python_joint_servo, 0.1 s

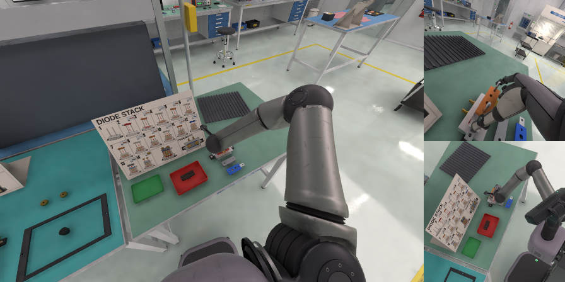R joints 116 32 30 110 55 68 -3, 529 -214 97, 44 8 -89, 19 -98 1, 61, tips 13 -11 103, 13 89 103, 5 36 62, -8 34 55. Torso joints 807. Base. Head -18 52. Camera 122 -25 673, 58 -19 -79, -31 -95 0
arm.servo_j([2.019, 0.554, 0.530, 1.916, 0.962, 1.192, -0.047])
arm.gripper.move(0.061)
arm.move_thumb(0.013, -0.011, 0.103)
arm.move_index(0.013, 0.089, 0.103)
arm.move_middle(0.005, 0.036, 0.062)
arm.move_ring(-0.008, 0.034, 0.055)
torso.move(0.807)
base.move(0.000, 0.000, 0.000)
head.move(-0.315, 0.908)

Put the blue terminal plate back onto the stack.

arm.servo_j([2.035, 0.564, 0.527, 1.934, 0.963, 1.197, -0.049])
arm.move_thumb(0.012, -0.011, 0.103)
head.move(-0.314, 0.905)
